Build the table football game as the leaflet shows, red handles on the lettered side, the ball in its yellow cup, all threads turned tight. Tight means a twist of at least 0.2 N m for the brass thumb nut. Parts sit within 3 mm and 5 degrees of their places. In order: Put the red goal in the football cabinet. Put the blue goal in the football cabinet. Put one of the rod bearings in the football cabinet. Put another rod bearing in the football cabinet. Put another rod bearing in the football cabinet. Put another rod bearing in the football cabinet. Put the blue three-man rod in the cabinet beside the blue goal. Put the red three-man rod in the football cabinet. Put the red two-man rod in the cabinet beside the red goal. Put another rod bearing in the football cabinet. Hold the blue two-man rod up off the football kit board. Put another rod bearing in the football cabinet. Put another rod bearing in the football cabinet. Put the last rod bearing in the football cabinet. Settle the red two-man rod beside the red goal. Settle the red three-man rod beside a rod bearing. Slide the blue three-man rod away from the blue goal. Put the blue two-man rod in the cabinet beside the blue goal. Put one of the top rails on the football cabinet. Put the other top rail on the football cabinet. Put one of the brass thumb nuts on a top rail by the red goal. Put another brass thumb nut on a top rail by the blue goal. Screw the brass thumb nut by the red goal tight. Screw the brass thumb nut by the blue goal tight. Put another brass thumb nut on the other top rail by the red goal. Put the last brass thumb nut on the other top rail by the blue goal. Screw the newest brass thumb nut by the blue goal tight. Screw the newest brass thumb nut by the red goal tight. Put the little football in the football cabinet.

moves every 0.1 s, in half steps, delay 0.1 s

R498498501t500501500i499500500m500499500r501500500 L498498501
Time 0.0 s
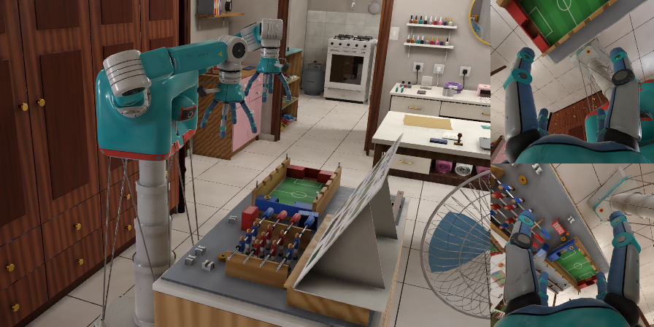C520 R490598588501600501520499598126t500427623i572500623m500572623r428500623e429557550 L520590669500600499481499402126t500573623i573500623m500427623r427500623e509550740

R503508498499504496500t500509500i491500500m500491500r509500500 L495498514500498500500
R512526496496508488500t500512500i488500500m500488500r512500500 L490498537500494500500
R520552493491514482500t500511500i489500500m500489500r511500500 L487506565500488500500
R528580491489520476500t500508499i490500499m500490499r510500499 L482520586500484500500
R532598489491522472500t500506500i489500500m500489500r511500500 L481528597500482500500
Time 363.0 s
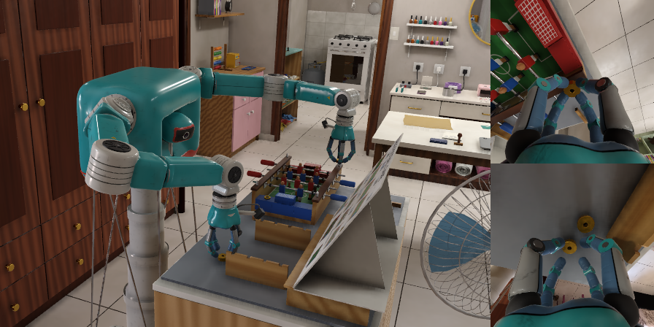C520 R489663533500600500427500432034t500476624i524500623m500524623r476500623e433594490 L587644665498600498513502599020t500516623i516500623m500484623r484500622e528592708

R497500502500466500500 Li485502492m501515492r514502493
R498500504500466500500 Li485502492m501515492r514502493
R498500504500468500500 Li485502492m501515493r514502493
R497502502500468500500 Li485502492m501515493r514502493
R497502502500466500500 Li485502492m501515493r514502493
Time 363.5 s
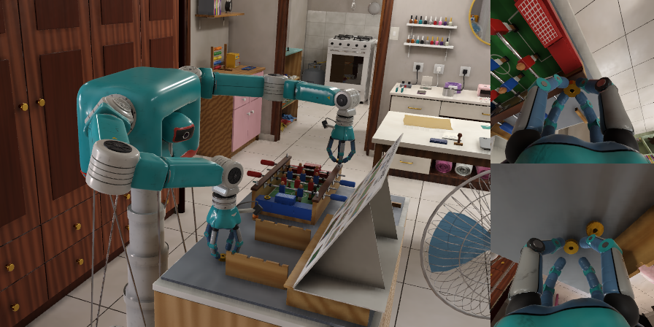C520 R489664534500600500451500413034t500476624i524500623m500524623r476500623e433594490 L587644665498600498513502599020t500516623i516500623m500484623r484500622e528592708

R497502502500466500500 Li485502492m501515492r514502493
R498502504499468498500 Li485502492m501515492r514502493
R497508502499472498500 Li485502492m501515492r514502493
R497516502500480500500e503500500 Li485502492m501515493r514502493
R498516501500488500500t500509500i491500500m500491500r509500500e503502500 Li485503492m501515493r514502493
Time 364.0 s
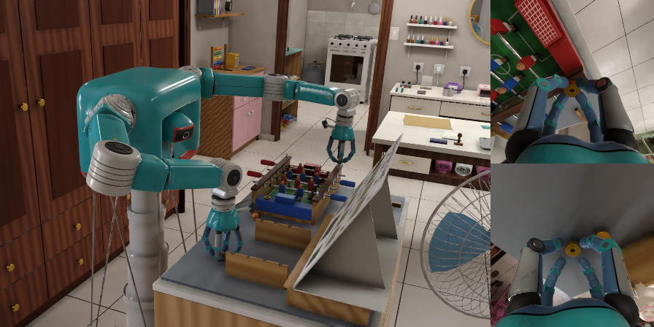C520 R489666534500600500478500403034t500476624i524500623m500524623r476500623e433595490 L587644665498600498513502599020t500516623i516500623m500484623r484500622e528592708

Rt500503499i497500499m500496499r503500499 Li485503492m501515493r514502493
R497502500t500508497i489500496m500488496r511500496 Li485503492m501515492r514502493
R497498500t500506500i494500500m500494500r505500500 Li485503492m501515492r514502493
Rt500504501i497500501m500496501r503500501 Li485503492m501515492r514502493
Rt500502499i496500498m500495498r503500499 Li485503492m501515493r514502493
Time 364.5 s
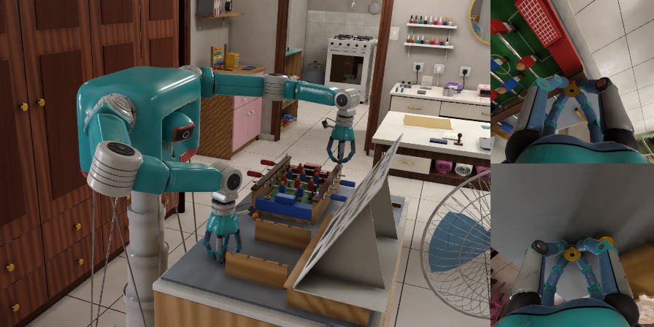C520 R489668534501600500481500402021t500483623i518500623m500517623r483500623e434596490 L587644665498600498513502599020t500516623i516500623m500483623r484500622e528591708

Rt500508494i486500492m500485491r513500492 Li485503492m501515493r514502493
Rt500514491i479500487m500478486r520500488 Li485503492m501515493r514502493
R498488501i480500488m500480487 Li485503493m501515493r514502494
R498468501i481500489r518500490 Li485503493m501515493r514502494
R498452501t500513493m500481489 Li485503492m501515492r514502493
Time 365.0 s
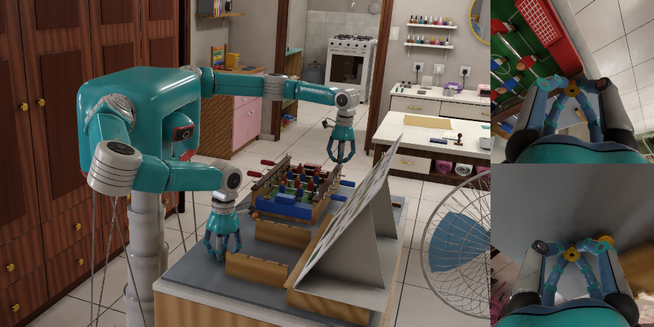C520 R489667534500600500481500402018t500483622i516500622m500515622r484500622e434595490 L587644665498600498513502599020t500516623i516500623m500483623r484500622e528591708

R498444501 Li484503492m501515493r514503493
R498442501 Li484503492m501515492r514503492
R500442500 Li485503493m501515493r514503493
R498444501 Li485503493m501515493r514503493
R498442501 Li484503492m501515493r514503493
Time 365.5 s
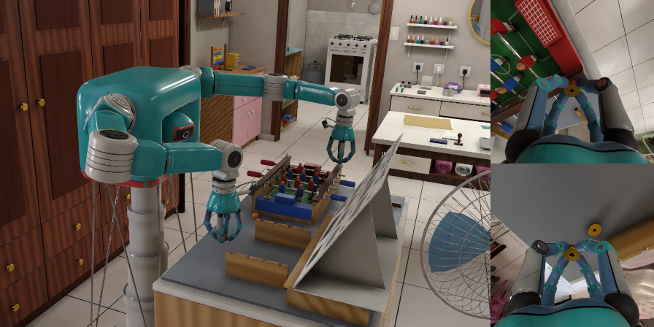C520 R489653534501600499481500402018t500483622i516500622m500515622r484500622e432588490 L587644665498600498513502599020t500516623i516500623m500483623r484500622e528591708

R500444503501498502500 Li484503492m501515493r514503493
R505444506501494502500 Li484503492m501515493r514503493
R518450517500484500500 Li484503492m501515492r514503493
R531456532500470500500 Li484503492m501515492r514503493
R545468544500458500500 Li484503492m501515493r514503493
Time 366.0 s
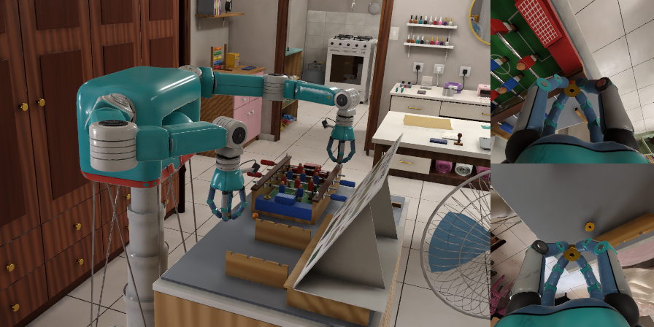C520 R492639537500600500490500401018t500483622i516500622m500515622r484500622e434583490 L587644665499600498513502599020t500516623i516500623m500483623r484500622e528591708

R556482551500450500500 Li484503492m501515493r514503493
R561492554499446498500 Li484503492m501515493r514503493
R561496557499444498500e577510539 Li484503492m501515493r514503493
R559496555500444500500e572504543 Li484503492m501515493r514503493
R559494555500444500500 Li484503492m501515493r514503493
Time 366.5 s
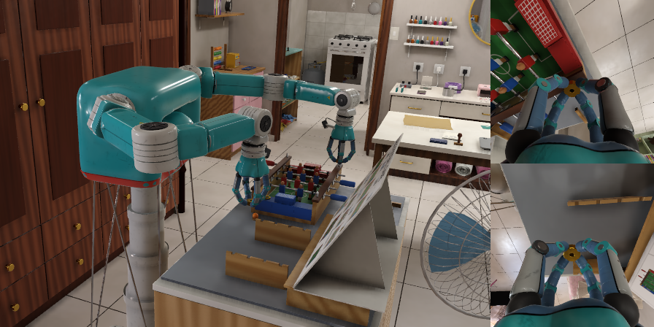C520 R507636551500600500537500407018t500483622i516500622m500515622r484500622e454586499 L587644665499600498513502599020t500516623i516500623m500483623r484500622e528591708

R561496557499444498500 Li484503492m501515493r514503493
R561496557500444497500 Li484503492m501515493r514503493
R559496555502444499500 Li484503492m501515492r514503493
R561496554500444500500 Li484503492m501515492r514503493
R561498554499444498500 Li484503492m501515492r514503493
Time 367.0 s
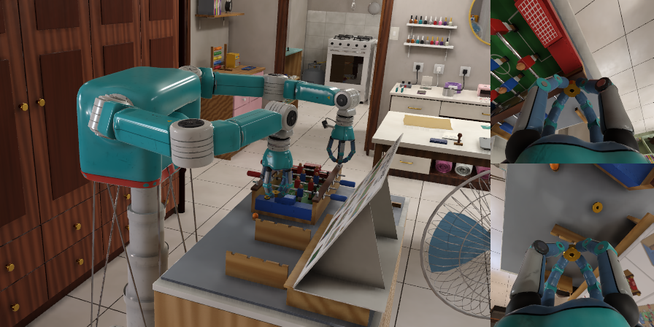C520 R524636566500600500579500439018t500483622i516500622m500515622r484500622e471587513 L587644665499600498513502599020t500516623i516500623m500483623r484500622e528591708

R561498557499444498500 Li484503492m501515493r514503493
R559498555499444498500 Li484503492m501515493r514503493
R559498555500444497500 Li484503492m501515493r514503493
R559500555500444497500 Li484503492m501515493r514503493
R559500555499444498500 Li484503492m501515493r514503493
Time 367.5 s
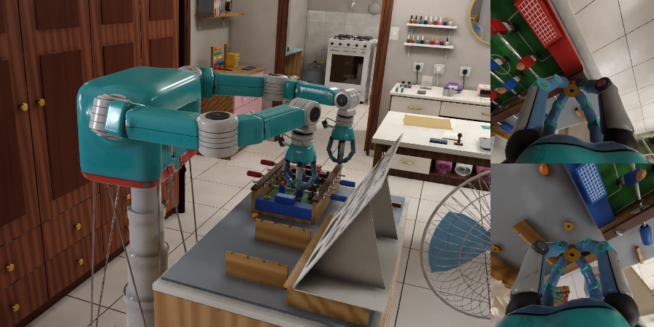C520 R541636581500600500599500486018t500483622i516500622m500515622r484500622e484587532 L587644665499600498513502599020t500516623i516500623m500483623r484500622e528591708

R558500554499452498500 Li484503492m501515493r514503493
R556500551499464498500 Li484503492m501515493r514503493
R542504539499490498500 Li484503492m501515492r514503493
R523508520500526497500t500513492i482499489r518499489 Li484503492m501515492r514503493
R508508507502536499500 Li484503492m501515492r514503493
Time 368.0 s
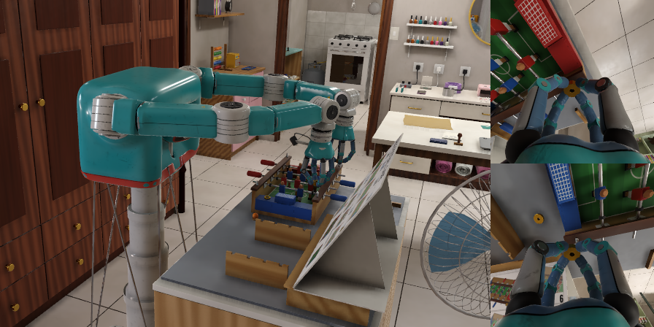C520 R555638594500600500599500513018t500483622i516500622m500515622r484500622e491586557 L587644665498600498513502599020t500516623i516500623m500483623r484500622e528591708

R500502500500522500500 Li484503492m502515493r514503493
R498498501 Li484503492m502515493r514503493
Rt500513493i482499490m500482490r518499490 Li484503492m502515493r514503493
Li484503492m502515493r514503493
R497498500502512499500 Li484503492m502515493r514503493
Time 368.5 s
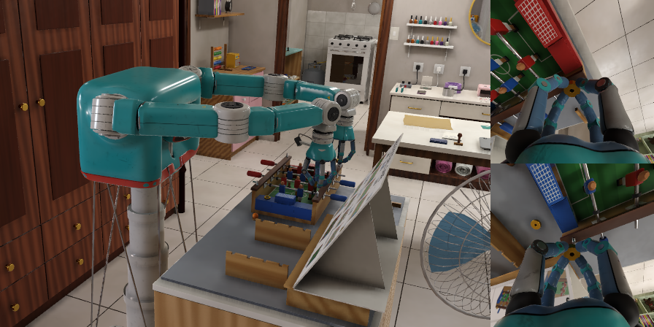C520 R556639594500600500600500499018t500483622i516500621m500515622r484500621e492587560 L587644665498600498513502599020t500516623i516500623m500483623r484500622e528591708

R498504501502534499500 Li484503492m502515493r514503493
R498508501500548500500 Li484503492m502515493r514503493
R498508501500550500500 Li484503492m502515493r514503493
R498504501500536500500i482499490r518499489 Li484503492m502515493r514503493
R499500498500516500500i482499490r518499489 Li484503492m502515492r514503493
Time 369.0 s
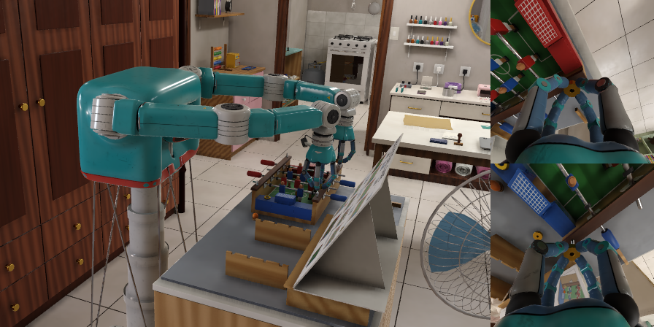C520 R556641594500600500594500466018t500483622i516500621m500515622r484500621e492588560 L587644665498600498513502599020t500516623i516500623m500483623r484500622e528591708

Ri482499490r518499489 Li484503492m502515492r514503493
R497496500i482499490r518499489 Li484503492m502515493r514503493
Ri482499490r518499489 Li484503492m502515493r514503493
Ri482499491m499482490r518499490 Li484503492m502515493r514503493
R498500501500502500500i482499490m499482490r518499490 Li484503492m502515493r514503493
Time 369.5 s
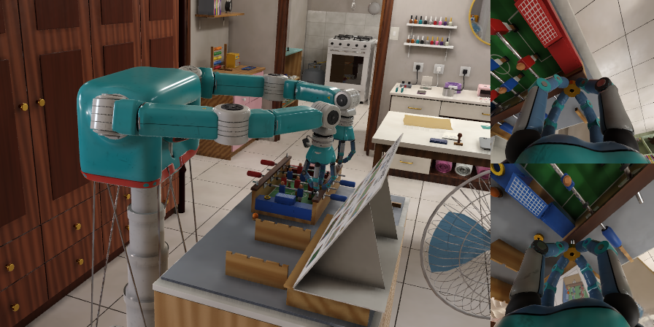C520 R556641594500600500593500462018t500483622i516500621m500515622r484500621e492588560 L587644665498600498513502599020t500516623i516500623m500483623r484500622e528591708

R498506504500502503500i482499490m499482490r518499490 Li484503492m502515493r514503493
R499510506i482499490m499482490r518499490 Li484503492m502515493r514503493
R498508504500500503500i482499490m499482490r518499490 Li484503492m502515492r514503493
R497506502i482499490m499482490r518499490 Li484503492m502515492r514503493
R498504501i482498490r518498490 Li484503492m502515492r514503493
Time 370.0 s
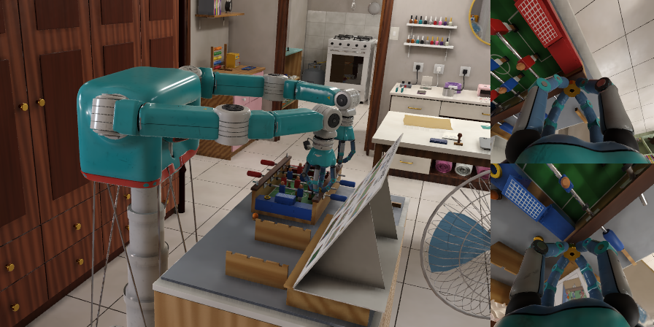C520 R556644595498600500592502461018t500483622i516500622m500515622r484500621e492590563 L587644665498600498513502599020t500516623i516500623m500483623r484500622e528591708

R498504501i482498490r518498490 Li484503492m502515493r514503493
Ri482498490r518498490 Li484503492m502515493r514503493
Ri482498490r518498490 Li484503492m502515493r514503493
R497496500i482498490r518498490 Li484503492m502515493r514503493
Ri482498490r518498490 Li484503492m502515493r514503493
Ri482498490r518498490 Li484503492m502515493r514503493
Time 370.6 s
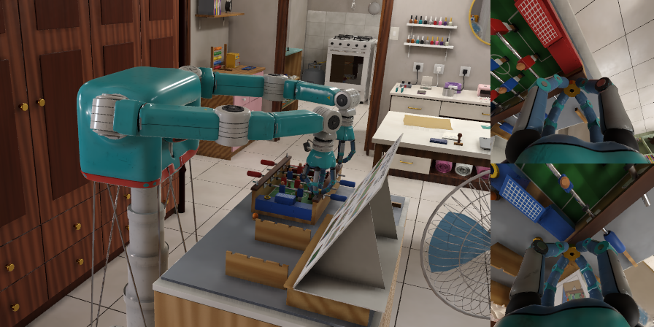C520 R556645595498600500592502461018t500483622i516500622m500515622r484500621e492590563 L587644665498600498513502599020t500516623i516500623m500483623r484500622e528591708

R498498501i482498490m499482489r518498490 L497498500i484503491m502515492r514503493
R497504500i482498490m499482489r518498490 L497504500i484503491m502515492r514503493
R497506500i482498490r518498490 L497508500i484503492m502515492r514503493
R497506500i482498490m499482490r518498490 L498508501i484503492m502515493r514503493
R497504500i482498490m499482490r518498490 L497504500i484503492m502515493r514503493
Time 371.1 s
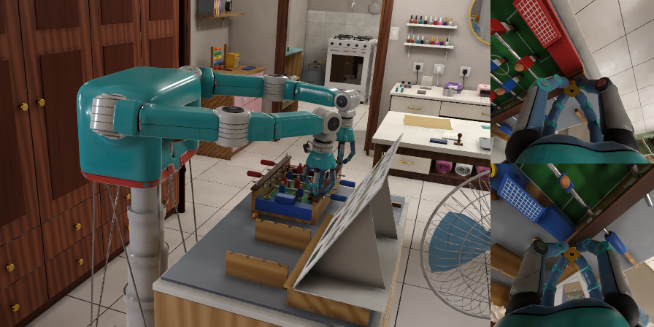C520 R556646595498600500592502461018t500483622i516500622m500515622r484500621e492591563 L587646665499600498513502599020t500516623i516500623m500483623r484500622e528592708

R497502500i482498490m499482490r518498490 Lt500487493i483503491m502516492r515503492
R497502500500524500500i482498490m499482490r518498490 L497502500500524500500t500486493i481503490m502518491r517503491
R497502500500568500500i482498490m499482490r518498490 L497502500500568500500t500484492i479503489m502521489r520503489
R497502500498600501500i482498490m499482490r518498490 L497502500499598498500t500484491i478503487m502522487r521503488
R497502500498610501500i482498490m499482490r518498490 L497502500499608498500i478503487m502522487r520503488
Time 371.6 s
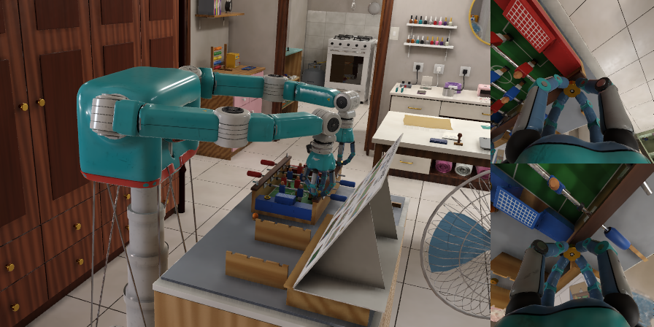C520 R556646595498600500581501442018t500483622i516500622m500515622r484500621e492591563 L587646665499600498535502594019t500516623i516500623m500484623r484500622e528592708

R497502500498610501500i482498490m499482490r518498490 L497502500497612500500i478503487m502521487r520503488
R497502500498610501500i482498490m499482490r518498490 L497500500497612500500i479503488m502521488r520503488
R498502501497612500500i482498490m499482490r518498490 L497500500499610498500i479503488m502521488r520503488
R498502501497612500500i482498490m499482490r518498490 L497500500499610498500i479503487m502521488r520503488
R500502500500612500500i482498490m499482490r518498490 L497500500499612498500i479503487m502521488r520503488
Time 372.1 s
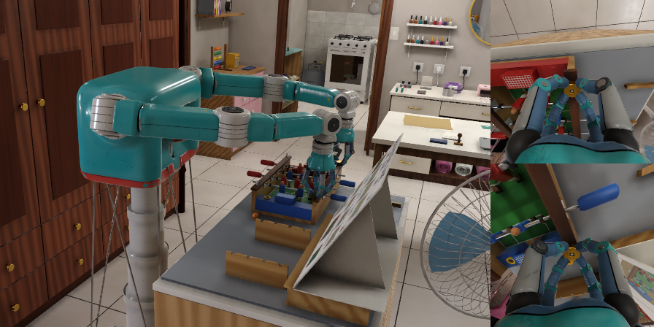C520 R556646595498600500494499400018t500483622i516500621m500515622r484500621e492591564 L587646665499600498598501521019t500516623i516500622m500484623r484500622e528592708

R500502500500612500500i482498490m499482490r518498490 L497502500497612500500i479503488m502521488r520503488
R500502500497612500500i483498491m499482490r518498490 L497502500497610500500i479503488m502521488r520503488
R500502500497612500500i483498491m499482490r518498490 L497500500499610498500i479503488m502521488r520503488
R500502500499612498500i483498491m499482490r518498490 L497500500499610498500i479503488m502521488r520503488
R499502498500612500500i483498491m499481490r518498490 L498502501499610498500i479503488m502521488r520503488
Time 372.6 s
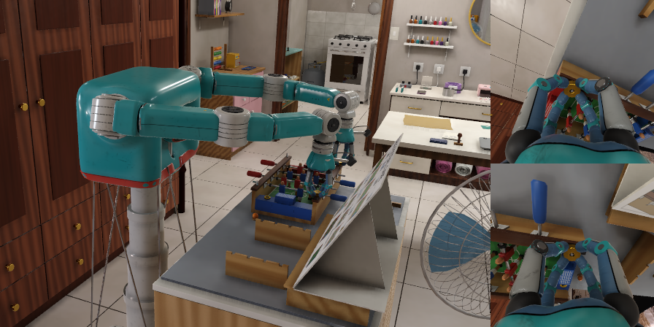C520 R556646595498600499412498453018t500484621i516500621m500516622r484500621e492591564 L587646665499600498569499428019t500516623i516500622m500484623r484500622e528592708

R499502498498610501500i483498491m499481490r518498490 L498500501497610500500i479503488m502521488r520503488
R500502500498612501500i483498491m499482490r518498490e499510506 L497500500497610500500i479503488m502521488r520503488
R499502498497612500500i483498491m499481490r518498490 L497502500499610498500i479503488m502521488r520503488
R499502498497612500500i482498490m499481489r518498490 L497502500499610498500i479503488m502521488r520503488
R499502498497612500500i482498490m499481489r518498490 L498500501498610501500i479503488m502521488r520503488
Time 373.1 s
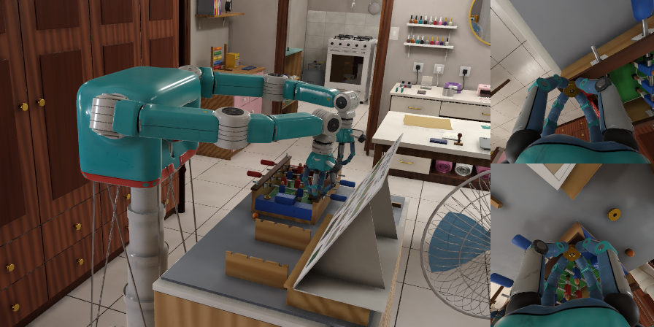C520 R556646595498600500414498551018t500484622i516500621m500516622r484500621e492592564 L587646665499600498475498403019t500516623i516500622m500484623r484500622e528591709

R499502498500612500500i482498491m499481490r518498490 L497500500498610501500i479503488m502521488r520503488
R499502498500612500500i482498491m499482490r518498490 L497500500499610498500i479503488m502521488r520503488
R499502498498612501500i482498491m499481490r518498490 L497500500499610498500i479503488m502521488r520503488
R499502498497612500500i482498490m499481490r518498490 L497500500497610500500i479503488m502521488r520503488
R499502498497612500500i482498490m499481490r518498490 L497500500497610500500i479503488m502521488r520503488
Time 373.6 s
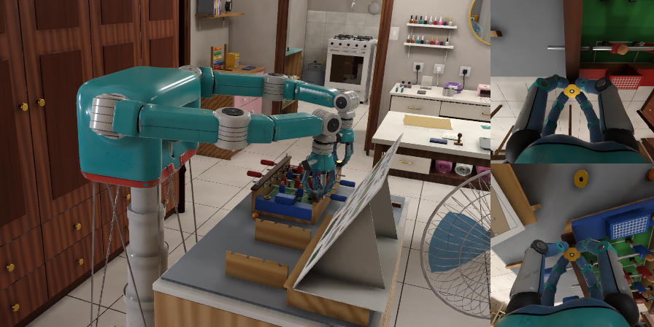C520 R556646595498600500498500600018t500484622i516500622m500515622r484500621e492592564 L587646665499600498405499470019t500516623i516500622m500484623r484500622e528591708

R499502498498588501500i482498490m499481490r518498490 L497500500499586498500i479503488m502521488r520503488
R499502498500544500500i482498490m499481490r518498490 L497500500500542500500i479503488m502521488r520503488
Ri482497490m499481490r518498490 Li479503488m502521488r520503488
R498502497500502500500i482497490m499482490r518498490 Li479503488m502521488r520503488
Ri482497490m499481490r518497490 Li479503488m502521488r520503488
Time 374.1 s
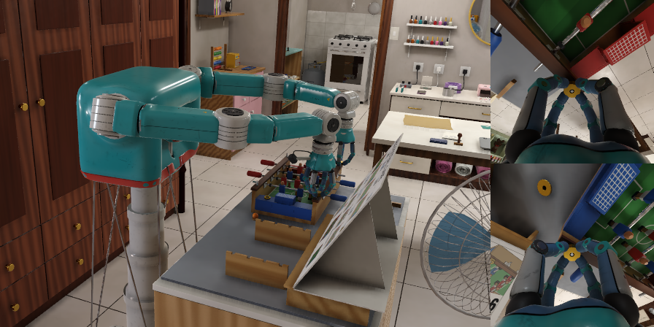C520 R556646595498600500555501583018t500484622i516500622m500515622r484500621e492592563 L587646665499600498404499529019t500516623i516500622m500484623r484500622e528591708

R499500498t500507497i490499495m499490495r510499495 Lt500492496i489502495m501511495r511502495
R499498498t500499500i499500500m500499500r501500500 L497496500t500499500i499500500m500501500r500500501
Rt500498500i501500500m500501500r499500500 Lt500502500i501500500m500499500r499500500
R499498498i502500500m500502500r498500500 Lt500503500i502500500m500498500r498500500
Lt500503499i503500499m500497499r497500499
hold
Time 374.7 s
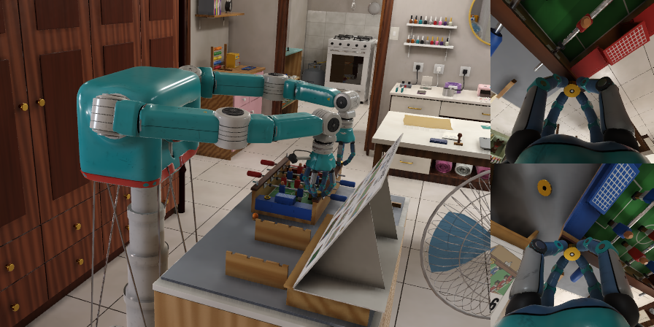C520 R556646595498600500555501583023t500481622i518500622m500517622r482500622e492592564 L586646665499600498404499529024t500518623i518500623m500481623r482500623e528591708

R497496500 Li502500500
R497496500 Lt500502500m500498500
Li502500501r499500501
R497498500500476500500 L498496501500476500500t500502501r498500501
R497496500500432500500 L498496501500432500500
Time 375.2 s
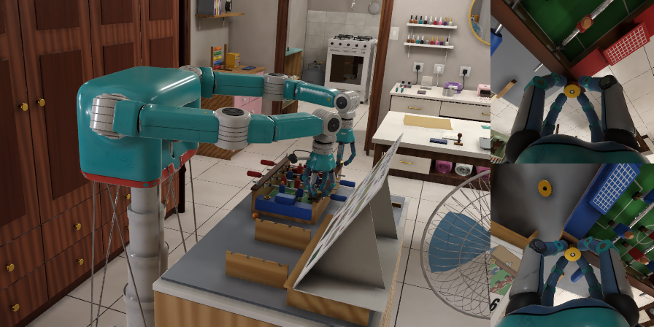C520 R556646595498600500555501583024t500481622i519500622m500519622r482500621e492592563 L586646665498600498404499528029t500521622i520500623m500479623r480500622e528591708

R498496501502402499500m500499499 L498496501503402500500
R498496501503392500500m500498499 L498496501503392500500i501500500
R497496500501390502500 L499496498501390502500
R497496500500390500500 L497496500501390502500
R498498501502390499500r501500500 L497496500501390502500
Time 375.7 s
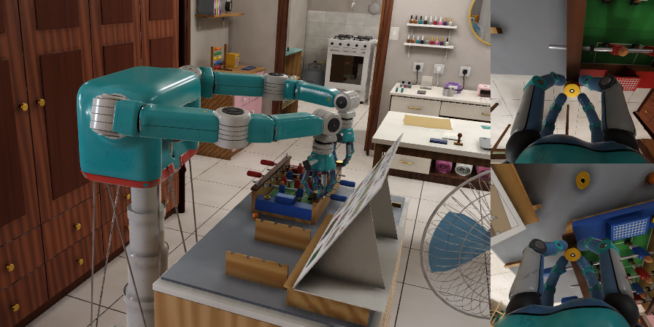C520 R556646595497600500476500597024t500481622i519500622m500519622r481500621e492591564 L587646665499600498415498448031t500522623i522500623m500478623r478500623e528591708

R497498500503390500500 L498496501503390500500
R497496500503390500500m500498500 L498498501503390500500
R498496501502390499500 L498498501503390500500
R499496498502390499500 L497496500501390502500
R497496500500390500500m500497499 L497496500501390502500
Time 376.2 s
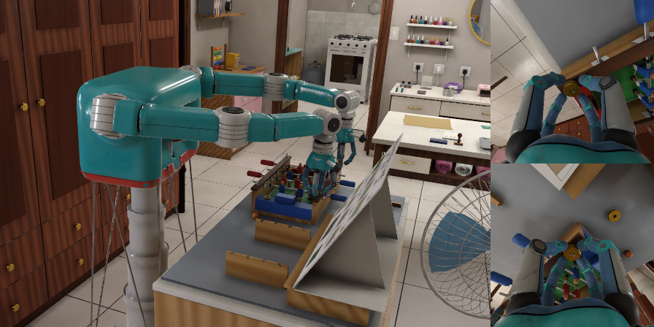C520 R556646595498600500405498530023t500481622i519500622m500518622r482500622e492591563 L587646665499600498500498400031t500522623i522500623m500478623r478500623e528591708

R498498501500390500500 L497496500503390500500e498506501
R498498501502388499500r501500499 L498498501503388500500
R498496501503390500500m500498499r501500499 L500498500501388502500
R499496498503390500500 L498496501501390502500
R498496501502390499500 L497496500503390500500
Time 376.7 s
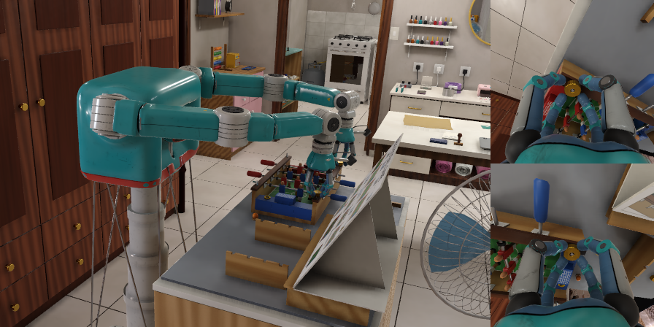C520 R556646595498600500425498434023t500481622i519500622m500517622r481500621e492591563 L587646665498600498586500448031t500522623i522500623m500478623r478500623e528592708

R498496501502390499500 L497498500503390500500
R499498498502390499500 L497498500501390502500
R498498501503390500500 L498496501501390502500
R498496501501390502500m500499499 L498496501503390500500
R498496501500390500500 L498496501503390500500
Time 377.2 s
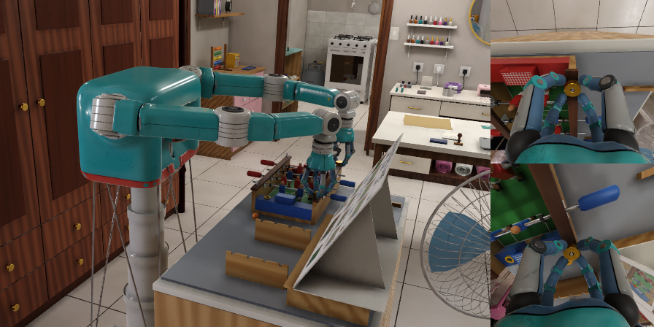C520 R556646595498600500517501401022t500481622i519500622m500517622r481500621e492590563 L586646665498600498589502546031t500522623i522500623m500478623r478500623e528592709

R498496501502412499500 L498498501501414502500
R497496500502456499500 L498498501500456500500
L497496500500488500500
hold
Rt500502501i498500501m500504502r501500502 Lt500495500i495500500m500507500r504500500
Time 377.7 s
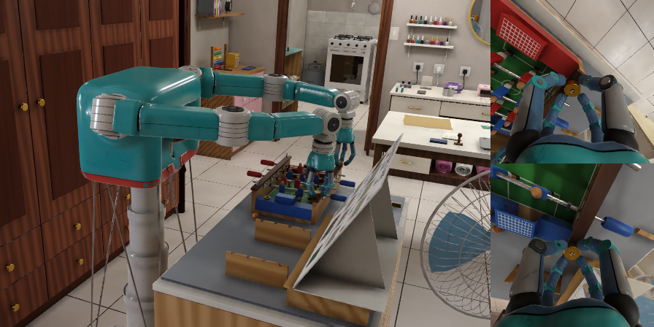C520 R556646595498600500570501428023t500481622i519500622m500517621r482500621e492590563 L587646665499600498547502588031t500522623i522500623m500478623r478500623e528592709

Lm500509500
Rt500503501i497500501 Lt500494500m500504500r504500500
Rt500498500i502500500r504500500 Lt500494500i495500500m500499500r504500500
Rr505500500 Lt500499499i495500500r505500500
Rt500503499i495500498m500496499r503500499 Lt500497499i499500500m500502500r501500500
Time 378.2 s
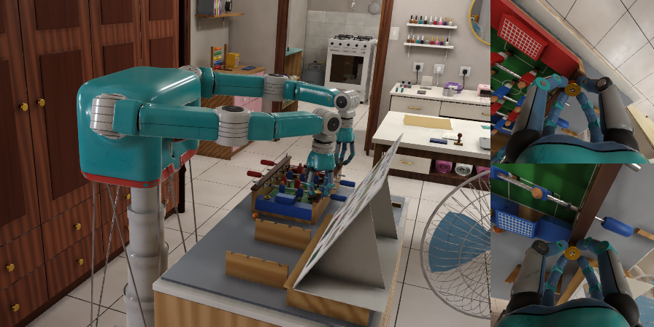C520 R556646595498600500570502428025t500482623i519500623m500521623r482500623e492590563 L586646665499600498547502588023t500518624i518500623m500482623r482500623e528592709

Rt500509497i487500495m500489496r510500495 Lt500492496i491500496m500511496r509500496
Rt500513495i481500492m500483492r516500491 Lt500485493i483500490m500520490r517500490
Rm500487493 Lt500482490i478500486m500523486r523500486
Rm500489494 Li479500487r522500487
R500498500500524500500 L499496498500524500500i480500488m500522488
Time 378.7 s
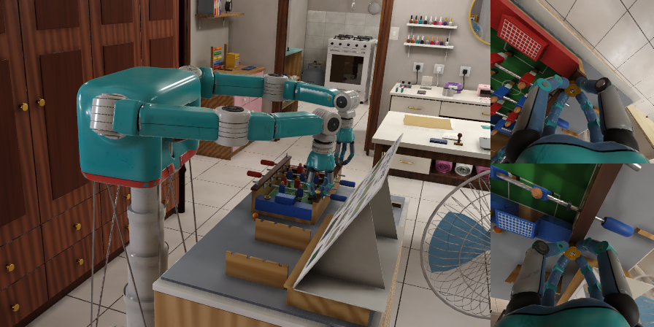C520 R556646595498600500569502428019t500484623i517500623m500516622r484500623e492590563 L586646665499600498548502588020t500516623i515500622m500484623r483500623e528592709

R500498500498568501500 L499496498499568498500t500484491
R500496500497598500500t500511494i483500491m500488494r516500491 L499496498497600500500
R500498500497608500500t500513494i481500490m500486493r519500490e498508501 L499496498497610500500
R499498498499612498500t500514493i479500488m500484491r521500488 L499496498499610498500
R499496498499612498500t500515492i478500487m499483490r522500487 L499496498498610497500
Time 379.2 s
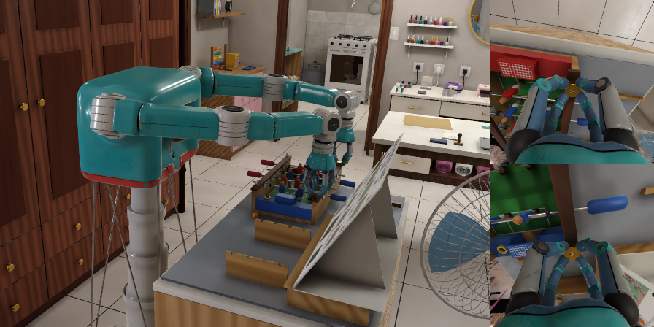C520 R556646595498600500515500401019t500484622i516500623m500516621r484500623e492591564 L587646665498600498590502543019t500516623i515500622m500484623r483500623e528592708

R499498498497610500500 L497496500497610500500
R499498498497610500500 L496496498497610500500
R499496498497612500500 L496496498499612498500
R499496498497612500500 L496496498499612498500
R499496498498610501500 L496496498499610498500
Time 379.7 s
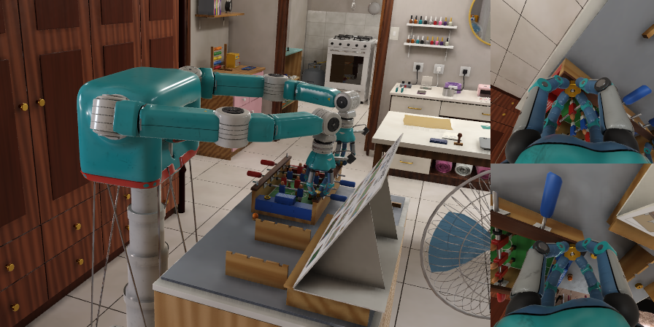C520 R556646595498600500423498436018t500484622i516500622m500516621r484500623e492591563 L587646665499600498584500445019t500516623i515500622m500484623r483500623e528591708

R499496498499610498500m499483490 L497496500497610500500
R499496498499612498500m499482490 L497496500497610500500
R499498498497612500500m499482490 L496496501497612500500
R499498498498610501500m499482490 L496496501499612498500
R497496500497610500500m498482490 L496498501499610498500
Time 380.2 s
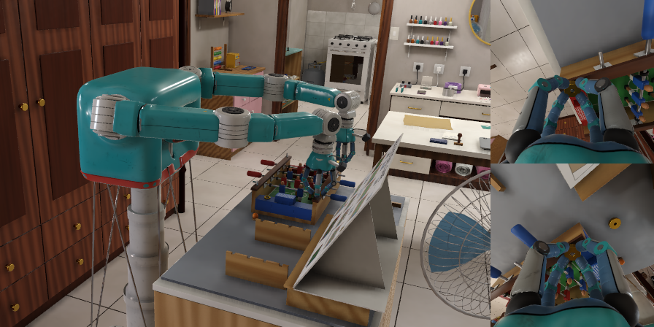C520 R556646595498600500406498533018t500485622i516500622m500516621r484500622e492591563 L587646665498600498497498400019t500516623i515500622m500484623r483500623e528591708

R497496500497610500500m498482491r521500488 L496496501499610498500
R497496500498612501500m498482491 L496496501497610500500
R497496500500612500500t500513493i480500489m498485492r519500490e500508500 L497496502497610500500
R497498500499610498500t500514492i478500487m498482490r521500488 L497496502499610498500
R497498500497610500500t500510495i484500492m498489495r514500493 L497496502499610498500
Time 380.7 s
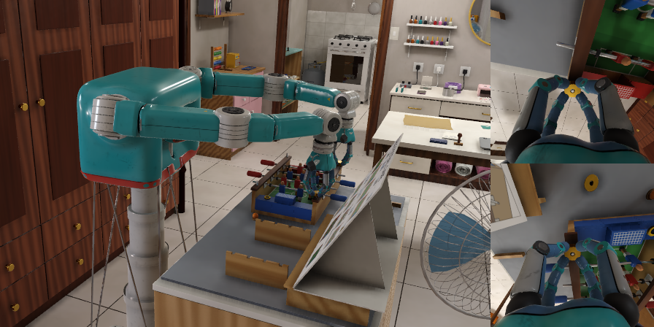C520 R556646595498600500479499598018t500485622i517500623m500516622r484500622e492592563 L587646665499600498413498451019t500516623i515500622m500484623r483500623e528591708

R497496500498610501500m498489495 L497496502497610500500
R497496500500586500500t500505498i491500497m499494498r508500497 L497496502497586500500t500492496i490501495m499512494r512501494
R497498500500544500500t500501500i499500500m500499500r501500500 L498496501500544500500t500499500i499500500m500501500r501500500
Rt500499500i501500500m500501500r499500500 Lt500501500i501500500m500499500r499500500
Rt500497499i502500499m500502499r498500499 L498498501500502500500t500503500i502500500m500498500r497500500
